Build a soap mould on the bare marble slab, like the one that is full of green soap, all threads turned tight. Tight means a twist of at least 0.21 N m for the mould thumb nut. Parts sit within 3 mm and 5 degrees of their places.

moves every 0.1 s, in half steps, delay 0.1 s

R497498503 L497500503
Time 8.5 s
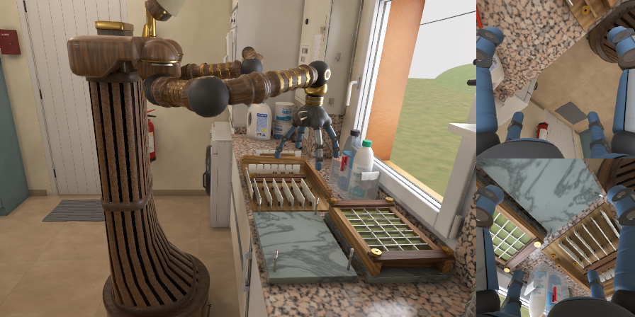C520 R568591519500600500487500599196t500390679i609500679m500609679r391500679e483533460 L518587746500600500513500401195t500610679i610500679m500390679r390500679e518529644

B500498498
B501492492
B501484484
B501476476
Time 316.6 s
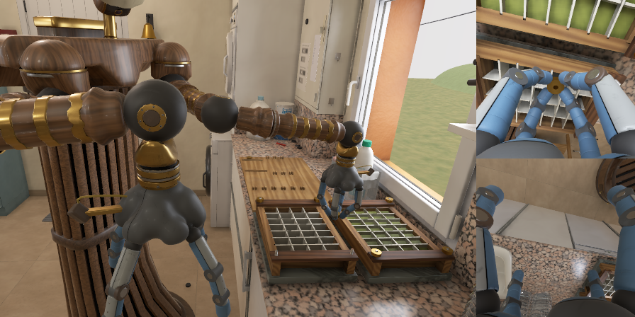C520 R476591355500600500545500589196t500390679i609500679m500609679r391500679e372534355 L593633486500600501588501453022t500521678i521500678m500479679r479500678e490547475

L505500388e514512509
L505500394e519512512
L504508419e520514514
L501516451e517518512
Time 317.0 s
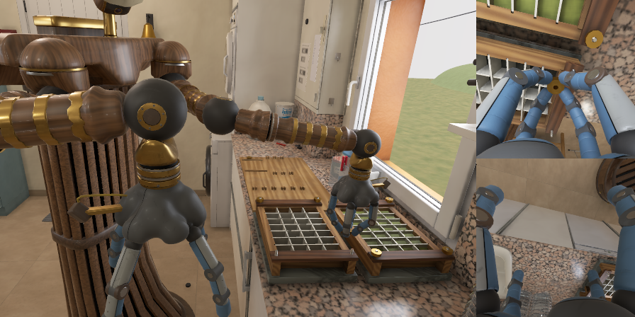C520 R476591355500600500545500589196t500390679i609500679m500609679r391500679e372533355 L594633461499600501589501454022t500521678i521500678m500479679r479500678e492549476

L501510479e517512511
hold
L499500504498500498500
hold
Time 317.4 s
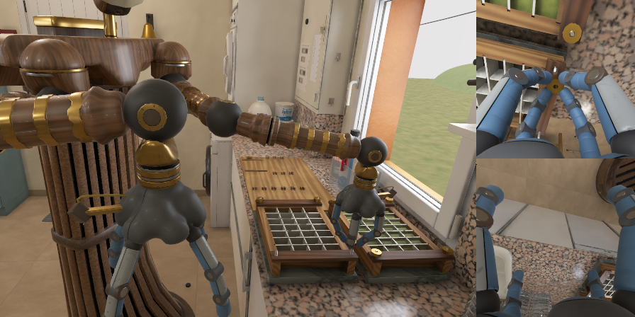C520 R476591355500600500545500589196t500390679i609500679m500609679r391500679e372533355 L594635454499600501589501454022t500521678i521500678m500479679r479500678e493551477

hold
L503500505
L510504506
L510508508
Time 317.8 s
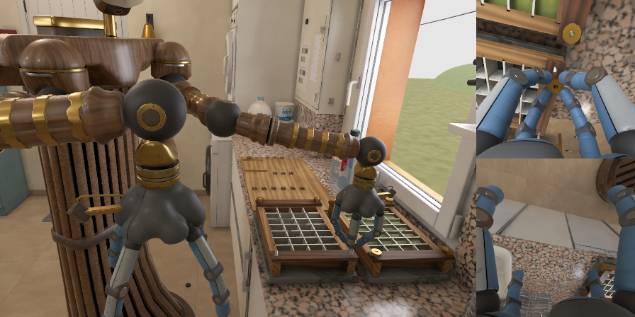C520 R476591355500600500545500589196t500390679i609500679m500609679r391500679e372533355 L595636453500600500589500454022t500521678i521500678m500479679r479500678e493551477

L506512507
L499512504
L497512503
L498510500
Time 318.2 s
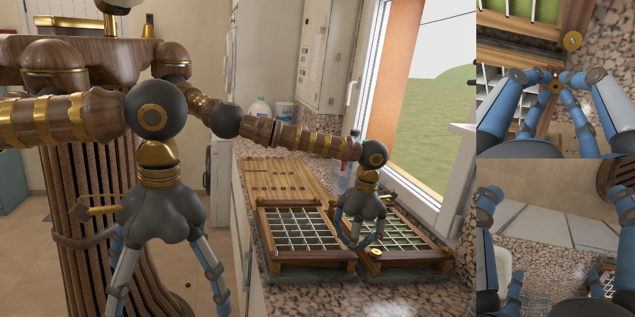C520 R476591355500600500545500589196t500390679i609500679m500609679r391500679e372533355 L597638454500600500589500454022t500521678i521500678m500479679r479500678e495553478

L498508502
L499506504
L498510502
Lr513501493
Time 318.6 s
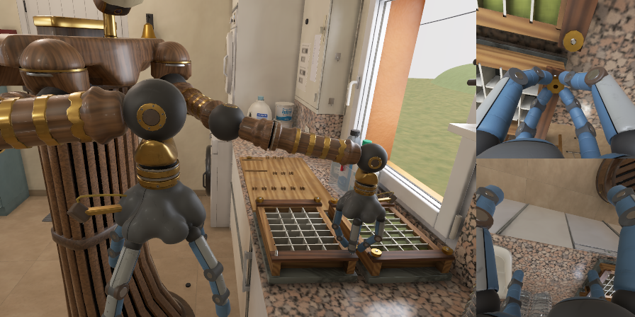C520 R476591355500600500545500589196t500390679i609500679m500609679r391500679e372533355 L596641454500600500589500454022t500521678i521500678m500479679r479500678e495554478

hold
hold
L499504504
L499510504i486500493m500515492r514501492
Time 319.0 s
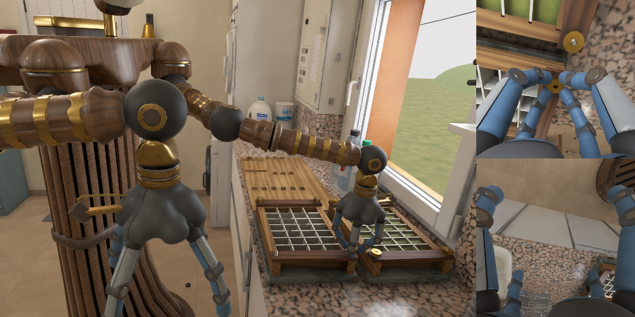C520 R476591355500600500545500589196t500390679i609500679m500609679r391500679e372533355 L596642454500600500589500454022t500521678i521500678m500479679r479501678e495555478

L499510504500504500500t500490495
L499506504500516500500
L498502502500548500500r514501493e510502508
L498502502500580500500
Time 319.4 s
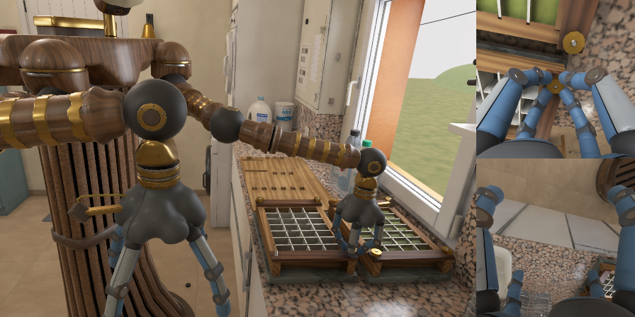C520 R476591355500600500545500589196t500390679i609500679m500609679r391500679e372533355 L596643454500600500586500449022t500521678i521500678m500479679r479501678e496556479

L500502502498594500500e514502509
L498502502498596500500
L498502502500596500500e510502506
L498502502500598500500
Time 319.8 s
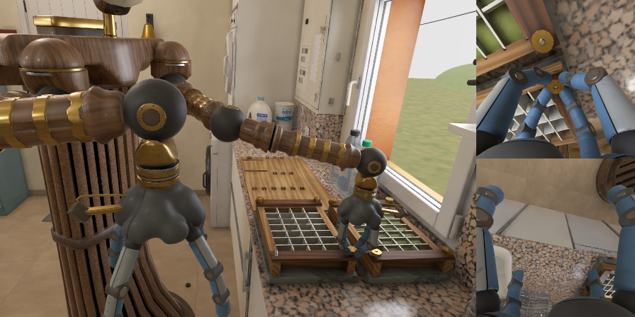C520 R476591355500600500545500589196t500390679i609500679m500609679r391500679e372533355 L597643454500600500538500408022t500521678i520499678m499479679r479501678e496555479

L498502502500598500500
L498502502500596500500e508504506
L499502504500596500500i487502493m502515492r515499492
L499502504498598500500
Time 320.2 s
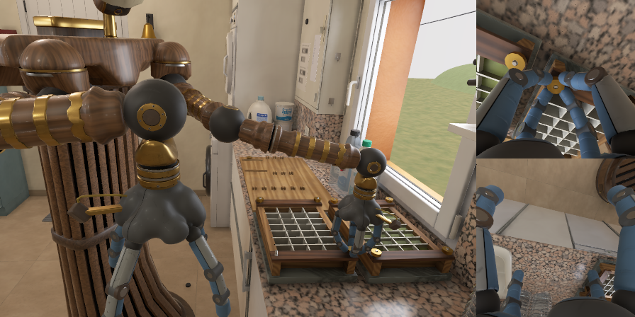C520 R476591355500600500545500589196t500390679i609500679m500609679r391500679e372533355 L596643454500600500468500405022t500521678i520499678m499479679r478501678e496555479

L499502504500598500500e514502507
L499502504500596500500
L499502504500596500500
L499502504500598500500e514502507
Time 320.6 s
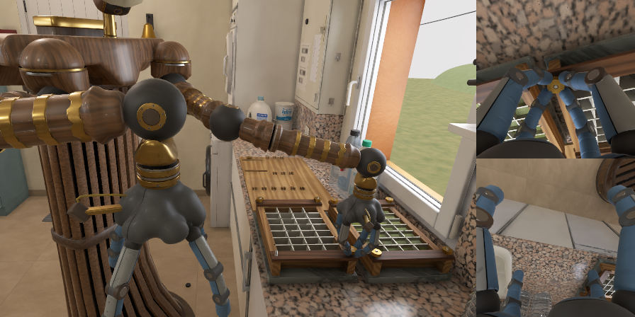C520 R476591355500600500545500589196t500390679i609500679m500609679r391500679e372533355 L596644454500600500413500451022t500521679i520500678m500479678r479501678e496554479

L499502504500598500500
L501502504500596500500
L501502504500596500500e510508508
L501502504500596500500
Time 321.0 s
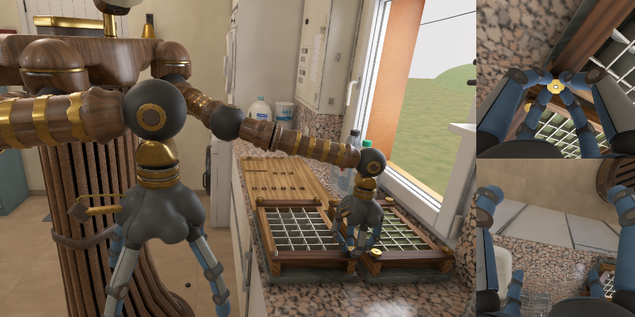C520 R476591355500600500545500589196t500390679i609500679m500609679r391500679e372533355 L596644454500600500402500521022t500521679i520500678m500479678r479501678e496554479

L501502504500596500500e508500508
L501502504500598500500
L501502504500598500500
L498500502500596498500m501513493r514499493e507504503
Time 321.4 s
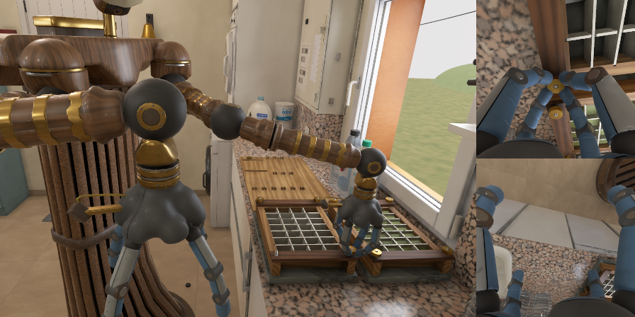C520 R476591355500600500545500589196t500390679i609500679m500609679r391500679e372533355 L596644454500600500441500581022t500521679i521501678m500479678r479501678e497554479

L498500502500596498500
L500502502500596500500e510504508
L501500504500598500500
L501500504500598500500e510498508
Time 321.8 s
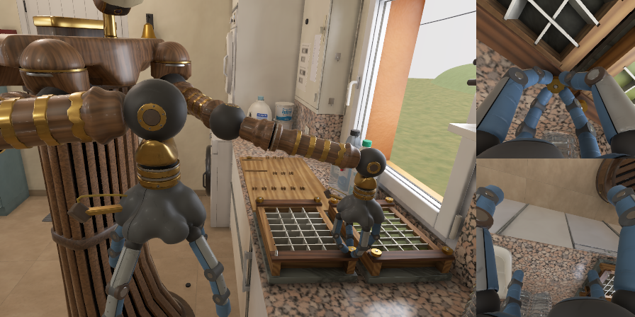C520 R476591355500600500545500589196t500390679i609500679m500609679r391500679e372533355 L596644454500600500509500600022t500521679i521501678m501479678r479501678e496553479

L498502502500596500500
L498500502498596500500
L498500502498598498500e509504504
L498500502500592498500
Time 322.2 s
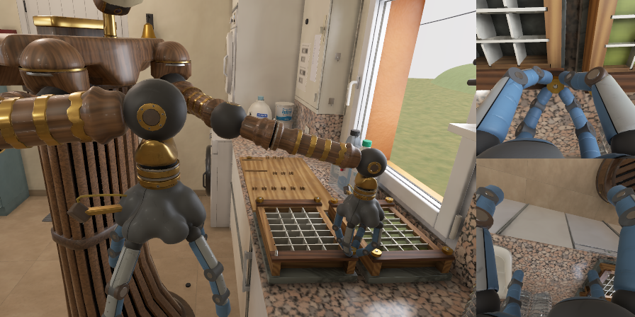C520 R476591355500600500545500589196t500390679i609500679m500609679r391500679e372533355 L596644454499600500573500569022t500521679i521501678m501479678r479500678e497553479

L498500502500572500500i486500493m499514493r513501493
L498500502500550500500e514500507
L500500502500526500500
hold
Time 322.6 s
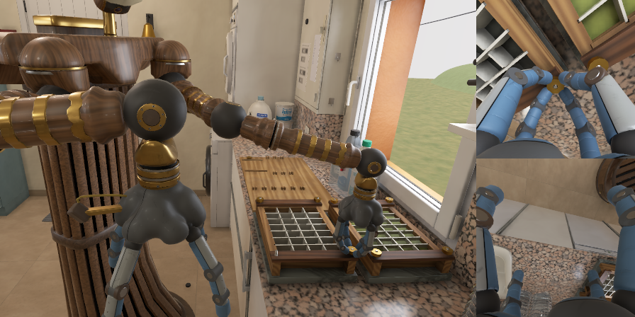C520 R476591355500600500545500589196t500390679i609500679m500609679r391500679e372533355 L596644454500600500598500521022t500521678i521500678m500479678r479501678e497552479

L498500502
hold
L498498502
hold
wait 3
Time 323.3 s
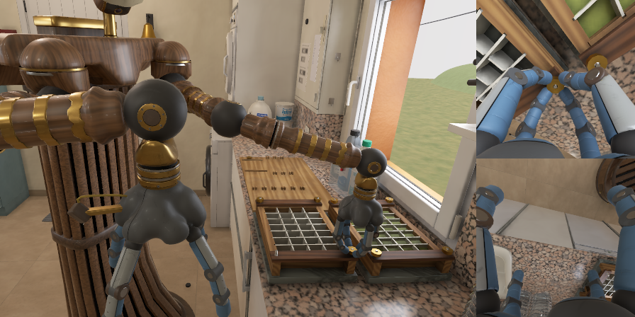C520 R476591355500600500545500589196t500390679i609500679m500609679r391500679e372533355 L596644454500600501598500517022t500521678i521500678m500479678r479501678e497551479

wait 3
L498498502500498500500t500491495i487500493m500513493r512500494
L498500502500496500500t500496498i494500497m500506497r505500497
L498500502498494498500t500501500i501500500m500499500r499500500
L498498502498486498500
L498500502500460500500t500502500i501500500m500499500r498500500
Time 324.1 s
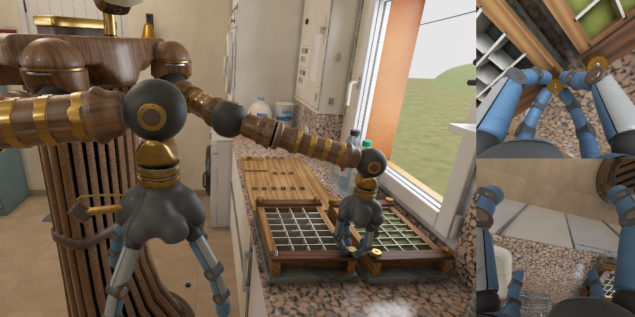C520 R476591355500600500545500589196t500390679i609500679m500609679r391500679e372533355 L596644454500600500598500520024t500521679i522500679m501478679r478500678e496551479

L499500504500434500500t500502500i502499500m499498500r498500500
L499500504500416500500t500504500i503499500m499496500r496500500e512506508
L498498502500408500500t500504499i504499499m499496499
L499496504500406500500t500502500
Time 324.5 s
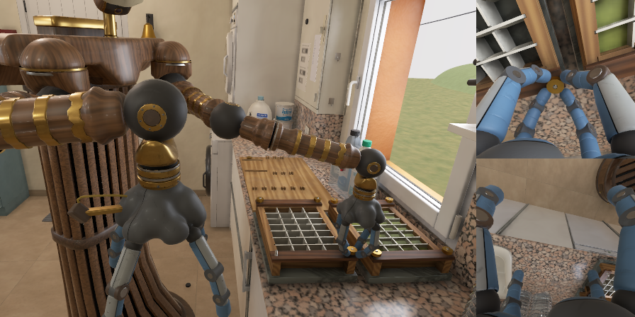C520 R476591355500600500545500589196t500390679i609500679m500609679r391500679e372533355 L596644454500600500580500560030t500525679i525500679m500475679r476500678e496552479

L497498505500404500500t500501500m500499500e512506508
L498498502498404500500r499500500
L498496502498406500500t500501500i500500501m500500501r499500501
L499498504500406500500e508510506
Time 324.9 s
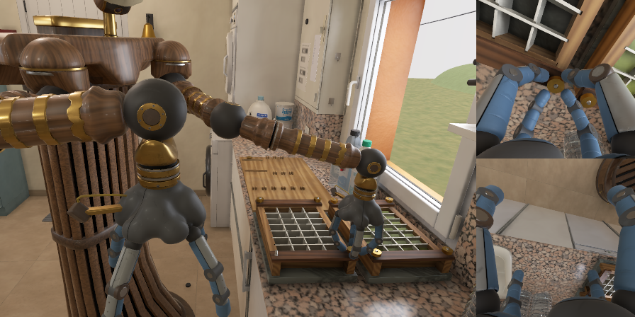C520 R476591355500600500545500589196t500390679i609500679m500609679r391500679e372533355 L596644454500600500520500598035t500527679i528500678m500472678r474500678e496553479

L499498504500404500500
L499498504500404500500e512508508
L498498502500404500500
L498498502500404500500e510508508
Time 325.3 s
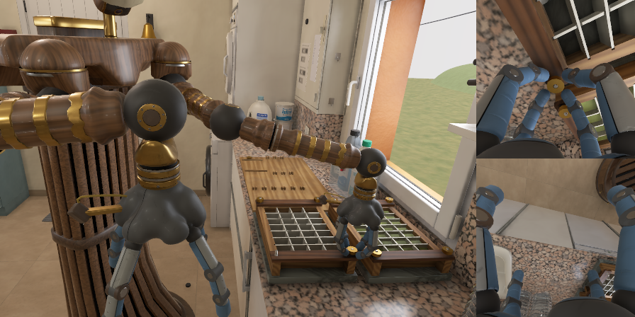C520 R476591355500600500545500589196t500390679i609500679m500609679r391500679e372533355 L596644454500600500450500586036t500528679i528500679m500472679r473500679e496554479

L499500504500406500500
L499498504500406500500e508502508
L499498504500404500500
L498498502500404500500
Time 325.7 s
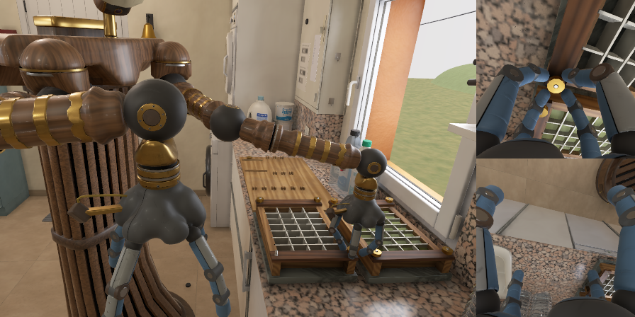C520 R476591355500600500545500589196t500390679i609500679m500609679r391500679e372533355 L596644454500600501405500532036t500528679i528500679m500472679r473500679e496554479

L498500502500406500500e508506508
L497498503500406498500
L499496504500404498500
L499498504498404500500e510504508
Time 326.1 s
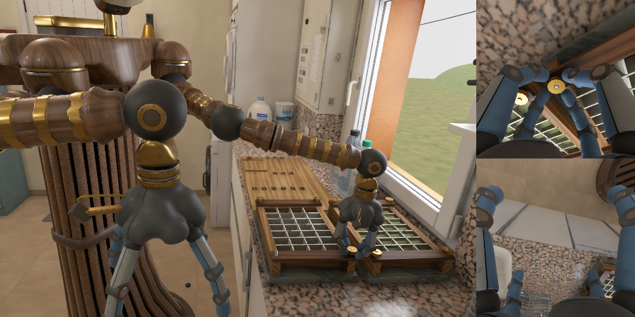C520 R476591355500600500545500589196t500390679i609500679m500609679r391500679e372533355 L597644454500600501408500461036t500528679i528500679m500472679r473500679e496554479

L499500504498406500500
L498498502500406500500e510504508
L497500503500404500500
L498498502500404500500
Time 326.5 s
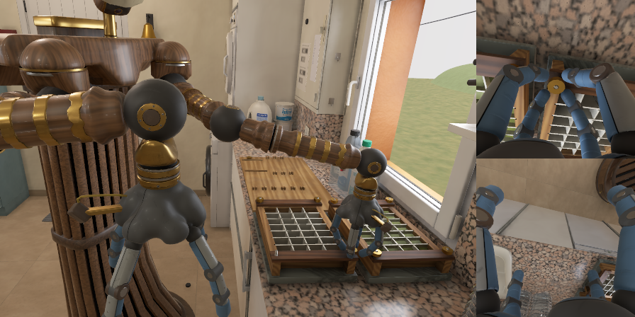C520 R476591355500600500545500589196t500390679i609500679m500609679r391500679e372533355 L597644454500600500457500410036t500528679i528500679m500472679r473500679e496555479

L497498505500406500500e510504506
L499496504500406498500
L498496502500404498500
L497500503500404500500e514504507
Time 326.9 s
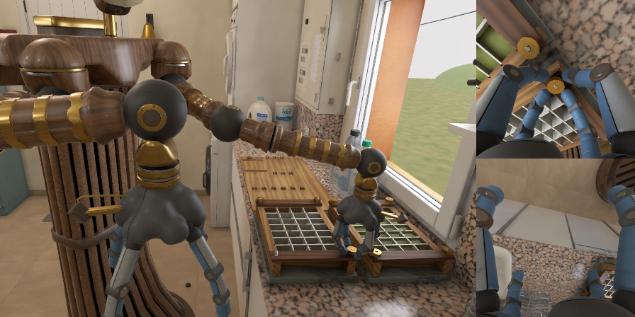C520 R476591355500600500545500589196t500390679i609500679m500609679r391500679e372533355 L597644454500600500528500404036t500528679i528500679m500472679r473500679e496555479

L498498502500410500500
L501496504500420500500
L499500504500440500500
L498498502500470500500
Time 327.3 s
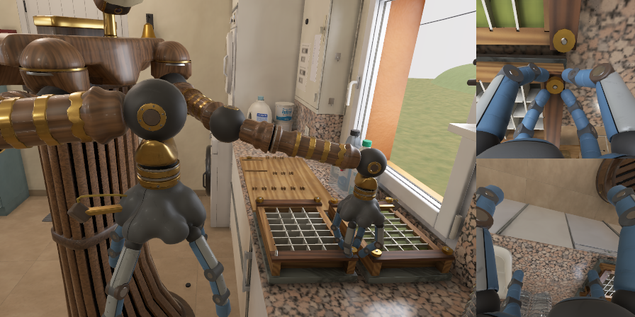C520 R476591355500600500545500589196t500390679i609500679m500609679r391500679e372533355 L597644454500600500582500443036t500528679i528500679m500472679r473500679e496555479

hold
hold
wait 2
L497498505
L497496507
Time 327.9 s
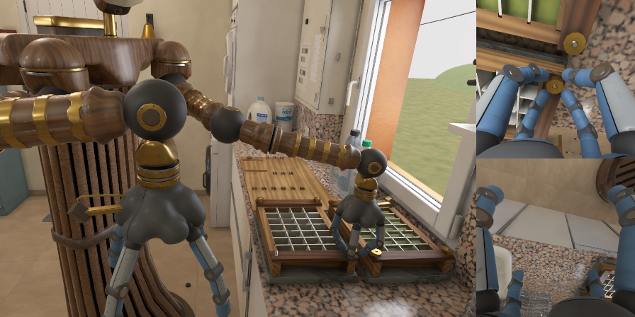C520 R476591355500600500545500589196t500390679i609500679m500609679r391500679e372533355 L597644454500600500589500454036t500528679i528500679m500472679r473500679e496556479

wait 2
L498498502
hold
Lt500495500i494500500m500506500r506500500
L499498504500504500500
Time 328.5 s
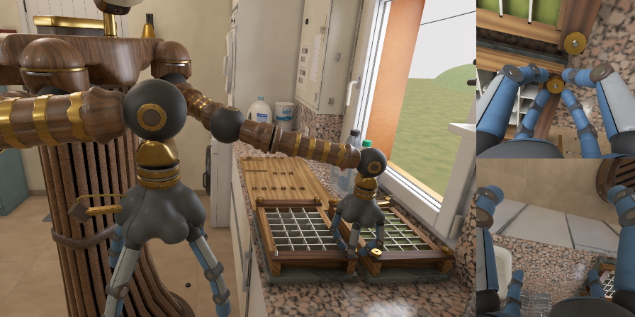C520 R476591355500600500545500589196t500390679i609500679m500609679r391500679e372533355 L596643454500600500589500454036t500528679i528500679m500472679r473500679e496556479

L499498504500508500500t500495500m500506499
L498498502498510500500t500495500i494500499m500506499r503500499
L498498502498524498500t500495500i494500499m500501499r501500499e509496504
L499498504500552498500t500499499i497500498m500503498r504500498
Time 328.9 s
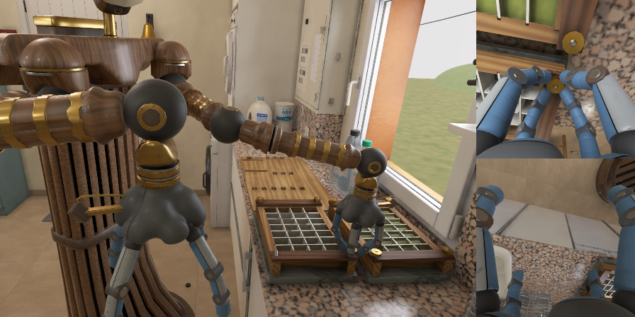C520 R476591355500600500545500589196t500390679i609500679m500609679r391500679e372533355 L596643454500600500586501450025t500522679i522500679m500477679r477500680e496556479

L497498503500574500500t500496497i492501495m501509495r510499495
L497500503500588500500t500492495i487501493m501515493r516499493e514504507
L499498504500594500500t500490495i485501492m501516492r516498492
L499496504500596500500t500491495
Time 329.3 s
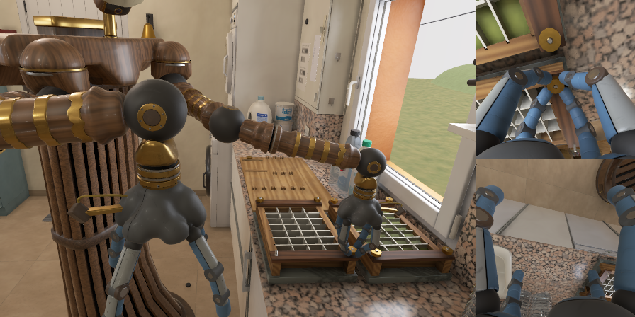C520 R476591355500600500545500589196t500390679i609500679m500609679r391500679e372533355 L596644454500600500551500414023t500521678i521499679m500478678r478501679e496555479

L499496504500594500500e512502508
L499496504500574500500
L499496504500548500500
L499496504500534500500
